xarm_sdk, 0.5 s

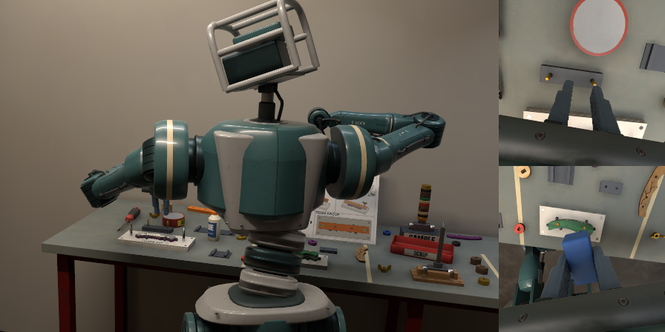R 292 -210 1027, 1 0 -100, 1 -100 0, 30. L 569 224 875, 15 -9 -98, -42 -91 2, 24. Base. Camera -1063 243 1388, 96 -18 -21, -18 -98 5
right.set_servo_cartesian([291.8, -210.2, 1026.6, 180.0, -0.7, 0.4])
right.set_gripper_position(229)
left.set_servo_cartesian([569.5, 224.0, 875.4, 179.0, -10.1, -24.7])
left.set_gripper_position(187)
base.move(0.0, 0.0, 0.0)

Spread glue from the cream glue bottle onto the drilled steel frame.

right.set_servo_cartesian([291.8, -210.3, 1026.7, 180.0, -0.7, 0.4])
right.set_gripper_position(162)
left.set_servo_cartesian([596.3, 265.5, 876.0, 180.0, -0.3, -22.9])
base.move(0.0, 0.1, 0.0)
